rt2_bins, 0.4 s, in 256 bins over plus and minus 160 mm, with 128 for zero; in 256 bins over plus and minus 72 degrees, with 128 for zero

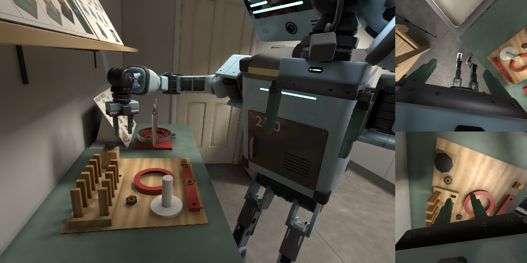R 420 -481 192, 0 1 -100, -100 7 0, 42. L 402 159 384, 0 0 -100, 0 -100 0, 110. Base. Camera 760 266 494, -67 -66 -34, -72 69 8

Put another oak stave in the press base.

0 180 184 121 128 128 85 158 128 128 128 128 128 128 0 128 128 128
